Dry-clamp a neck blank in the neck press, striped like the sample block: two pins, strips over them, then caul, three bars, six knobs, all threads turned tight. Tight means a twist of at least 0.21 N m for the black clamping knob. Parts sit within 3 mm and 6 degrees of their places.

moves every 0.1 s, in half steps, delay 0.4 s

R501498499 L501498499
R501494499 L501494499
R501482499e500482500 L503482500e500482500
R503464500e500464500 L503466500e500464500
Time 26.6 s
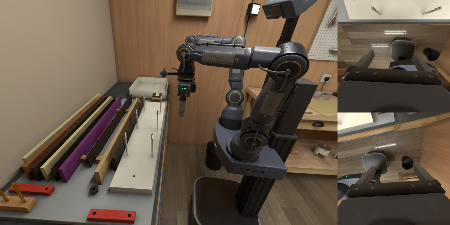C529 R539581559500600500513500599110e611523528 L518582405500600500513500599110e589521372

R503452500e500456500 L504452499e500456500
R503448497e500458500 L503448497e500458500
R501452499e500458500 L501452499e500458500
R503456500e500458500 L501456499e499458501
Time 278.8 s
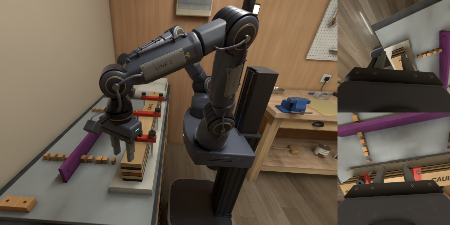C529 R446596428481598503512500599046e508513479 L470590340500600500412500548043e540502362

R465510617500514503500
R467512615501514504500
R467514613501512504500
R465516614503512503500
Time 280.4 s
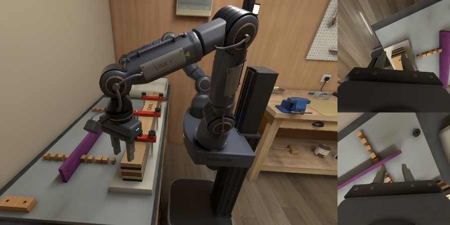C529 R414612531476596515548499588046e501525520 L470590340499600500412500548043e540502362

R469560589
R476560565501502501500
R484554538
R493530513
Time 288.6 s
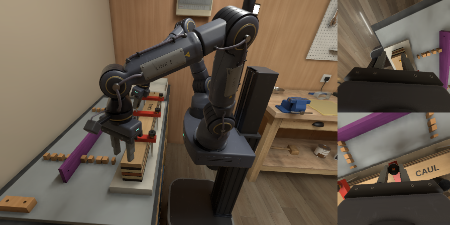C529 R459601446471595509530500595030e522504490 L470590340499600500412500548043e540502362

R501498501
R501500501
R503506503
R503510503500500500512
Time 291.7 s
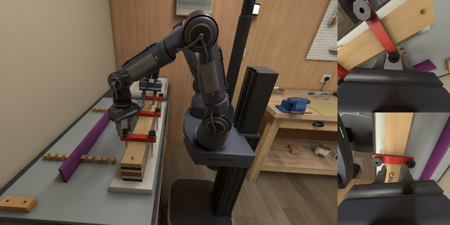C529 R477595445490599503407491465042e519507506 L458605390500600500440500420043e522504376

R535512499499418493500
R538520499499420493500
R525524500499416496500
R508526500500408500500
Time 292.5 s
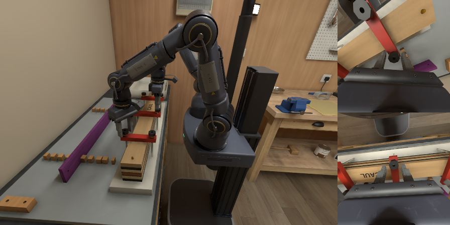C529 R489599444500600500502500400042e513511513 L458605390500600500440500420043e522503376

R501508501500468500500
hold
hold
hold
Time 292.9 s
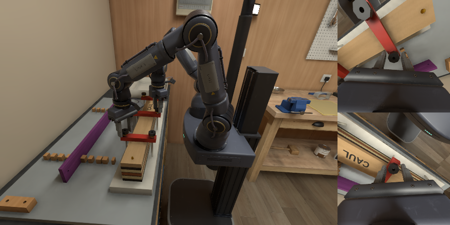C529 R489604444500600500563500423042e506517515 L458605390500600500440500420043e522503376

R503498500500502500460 L503498500500500500460
R503498500500500500460 L501498499500500500460
R501498501500500500460 L501500499500500500460
L501500501
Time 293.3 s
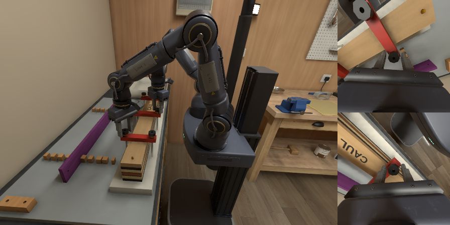C529 R489605444500600500574500433042e505519515 L458605390500600500440500420043e522503376

L501498501500500500467
R501500499500500500470
hold
hold
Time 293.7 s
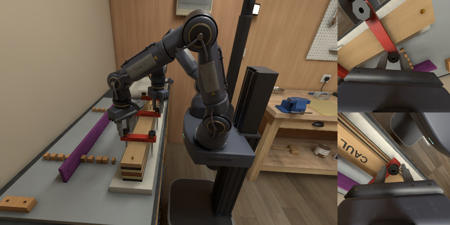C529 R489605444500600500574500432036e505519515 L458605390500600500440500420031e522504376

R501500499500526500500 L501498501500526500500e500504489
R501500499499574501500 L501498501500574500500
R501500499500608500500 L501498501500608500500
R501500499500618500500 L501498501500618500500
R501500501501618501500 L501498501500618500500
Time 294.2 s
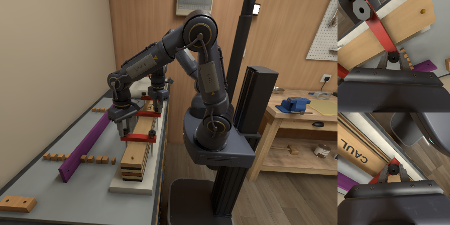C529 R489605444500600500574500432029e505519515 L458605390500600500440500420031e522504376

R501500501501620501500 L503498503500620500500
R501500501501618501500 L503498503500618500500
R501500501501618501500 L504498501500618500500
R501500501501620501500 L504498501500620500500
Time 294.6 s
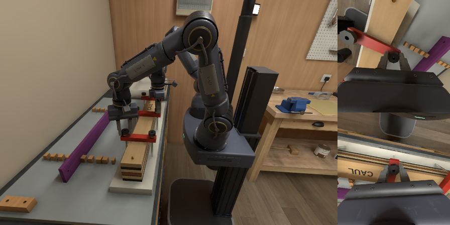C529 R489605444501600500513500401029e510514512 L458605390500600500403500477031e522505372

R501500501500620500500 L504498501500620500500
R503500503500620500500e514488483 L506498500500620500500
R503500503500620500500 L506498500499620499500
R503500503501618499500 L506498500499618499500e495512477
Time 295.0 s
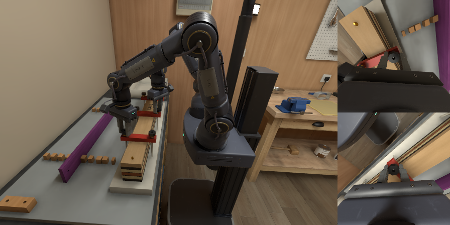C529 R489605444500600500423500436029e517508506 L457605390499600500428500570031e521506367

R503500503501620499500 L506498500499620499500
R503500503500620500500 L507498499499620499500
R504500501500620500500 L506498497499620499500
R504500501501618499500 L506498497499618499500
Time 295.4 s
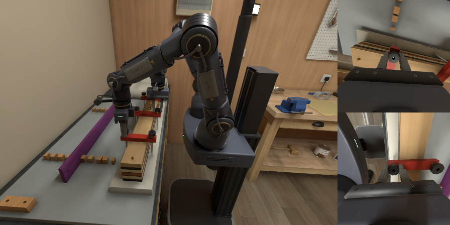C529 R489605444500600499402500521029e521505503 L457606390499600500510500599031e520508363

R504500501500620500500 L506498497499620499500
R504500501500618500500 L504498496499616499500
R504500501500618500500 L504498496497618500500
R506500500500620500500 L504498496497620500500
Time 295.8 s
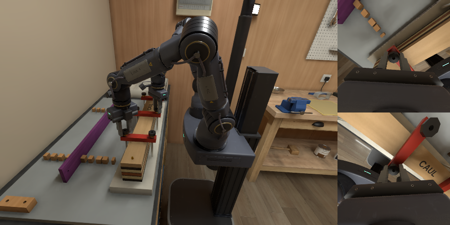C529 R489605444500600500445500584029e524503499 L457606391500600501578500563031e520510360

R506500500499620499500 L501498496499622499500e492516474
R506500500499616499500 L501498496500618500500
R504500499500618500500 L501498496499618501500
R504500499500620500500 L500498497499618501500
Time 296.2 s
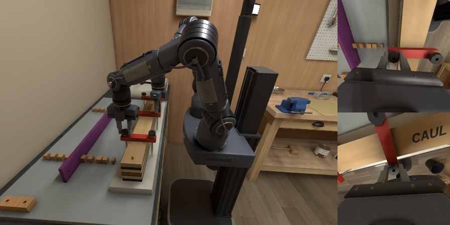C529 R489605444499600500532500595029e528501495 L458606391500600501598500479031e519512357

R504500499500618500500 L500498497500618500500
R504500499500592500512 L500498497500594500510
R503500497500546500500 L500498497499546501500
hold
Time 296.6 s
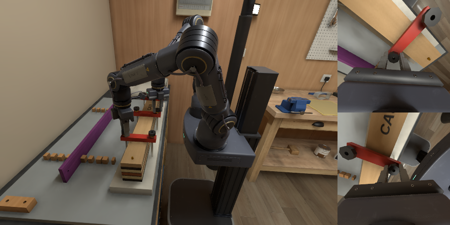C529 R489606444500600500597500523029e533499488 L458606390500600500534500406031e518516351

L501498501500500500500
hold
hold
R503498503500472500500 L503500500500474500500
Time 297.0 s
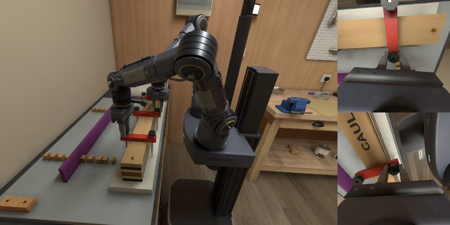C529 R489606444500600501595500470029e535499485 L458606390500600500481500402037e517517349

R503498503500426500500 L503500500500426500500
R503500503500392500500 L503498503500392500500
R501500501500382500500 L501498504499382501500
R501498501499382499500 L501498501499382501500e503490517
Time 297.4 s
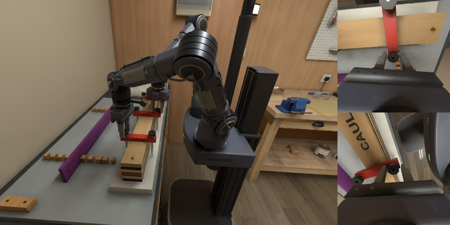C529 R489606444500600501596500473041e535499486 L458606390500600500483500401041e517517349

R501498501499382499500 L503498500500382500500
R501498501500382500500 L503498500500382500500
R501500501500384500500 L503498503500382500500
R504500501500380500500 L503498503500380500500
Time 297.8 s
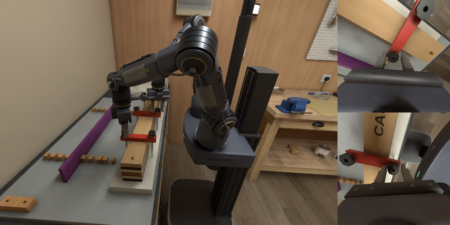C529 R489606444500600501592500539041e532500489 L458606390500600500549500413041e518514353

R503500500500382500500 L501498501500382500500
R501498501500380500500 L501498501500380500500
R501498501500380500500 L501498501499380501500
R503498503500380500500 L501498501499380501500
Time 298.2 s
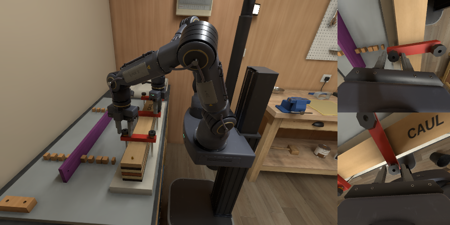C529 R489606444500600500516500599041e527502496 L458606390501600500600499495041e519511358

R504500501500382500500 L503498500500382500500
R503500500500382500500e473516524 L504498501500382500500
R501500501500384500500 L501498501500384500500
R501500501500384500500 L501500501500384500500
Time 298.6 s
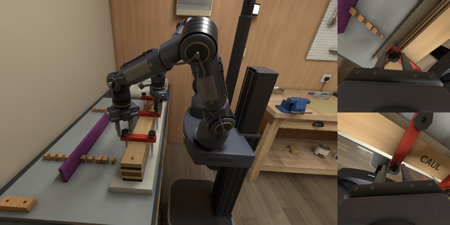C529 R489606444500600500432500574041e523504500 L458606390500600500566500575041e520509362

R503498500500382500500 L503500500500382500500e501496510
R501498501500382500500 L503498500500382500500
R501500501500382500500 L503498500499382501500
R501500501500382500500 L503498503499382501500
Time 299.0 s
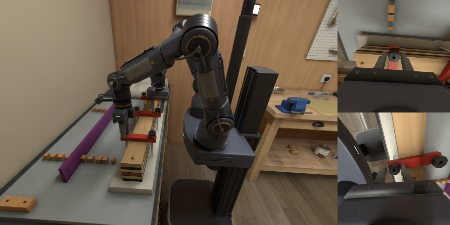C529 R489606444500600500400500504041e519506504 L458606390500600500494500600041e521507365

R503498500500382500500 L503498503500380500500
R503498500500382500500 L501498501501382501500
R503500500500382500500 L501500499499382501500
R501500501500380500500 L503500500500382500500
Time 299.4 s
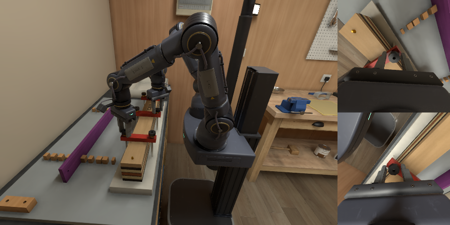C529 R489606444500600500434500425041e514510508 L458606390500600500418500557041e521506368

R501500501500382500500 L501498501500382500500
R501500501500410500500 L501498501499410501500
R503500500500456500500 L503498500499456501500
R503498500 L503498500500488500500
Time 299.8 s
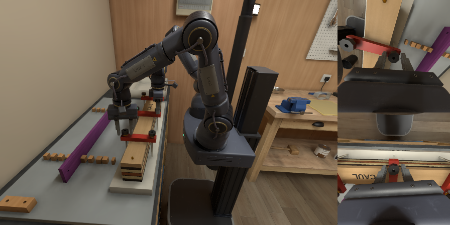C529 R489606444500600501519500402041e509515512 L458606390500600500404500471041e522505372

R503498500
hold
R503500500500500500460 L503498500500502500460
hold
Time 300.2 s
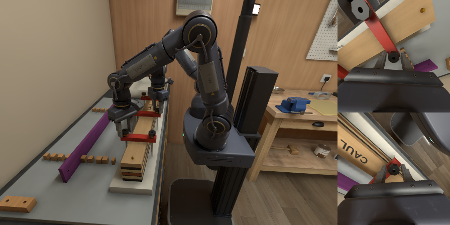C529 R489606444500600500574500432041e505519515 L458606390500600499440500420041e522504376

hold
R501498501
hold
hold
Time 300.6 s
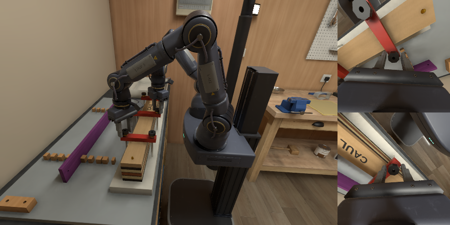C529 R489606444500600500574500432041e505519515 L458606390500600500440500420041e522504376

R503498500500526500500 L501500501500526500500
R503498500500574500500 L501500501500574500500
R503498500500608500500 L501500501501608501500
R503498500500616500500 L501500501500618500500
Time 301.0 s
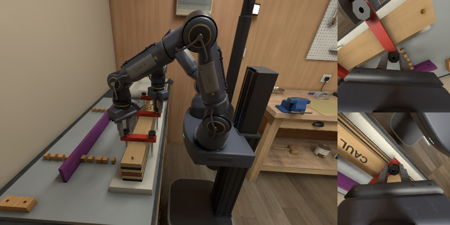C529 R489606444500600501574501432031e505519515 L458606390500600500440500420030e522504376

R503498500500620500500 L501500501500618500500e495508474
R503498500500620500500 L503500500500620500500
R503498500500616500500 L504500501500618500500
R503498500500620500500 L504500501501620499500
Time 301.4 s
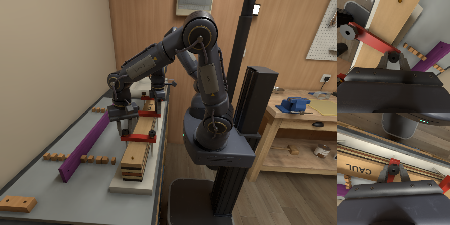C529 R489606444500600501513501401031e510514512 L458606390500600500403500477030e522505373

R501498501500620500500 L504500501501620499500
R501498501501616501500e517488486 L504500501500616500500
R501498501501616501500 L504500501500616500500
R501498501500620500500 L506500500499620499500
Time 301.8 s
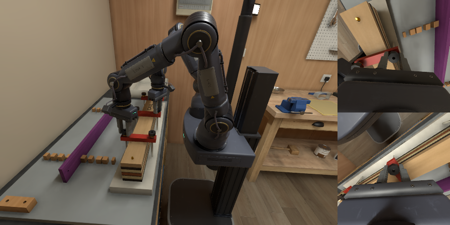C529 R489606444501600500438500421031e514510508 L457606390499600500415500553030e521506369

R504498501500618500500 L506500500499618499500
R504498501500618500500 L506500500499618499500
R504498501500620500500 L504500499499620499500
R504498501500618500500 L506500497499618499500
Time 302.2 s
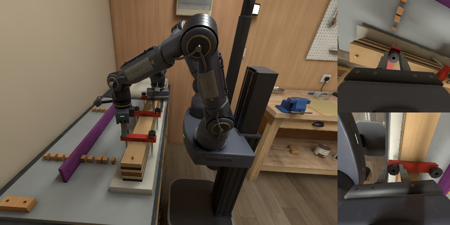C529 R489606444500600500400500499031e518507505 L457606390499600500488500599030e521507365

R504498501500620500500 L506500497499618499500e493512476
R504498501500616500500 L506500497499616499500
R504498501500618500500 L504500496499620499500
R504498501500620500500 L503500497499620499500
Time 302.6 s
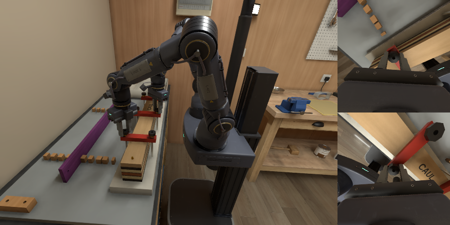C529 R489606444500600499438500578031e523504500 L457606390500600501571500570030e520509361

R504498501500620500500 L503500497499620499500
R504498501500616500500 L503500497499616499500
R503498500500618500500 L501500496499618501500
R503498500500620500500 L501500496499618501500
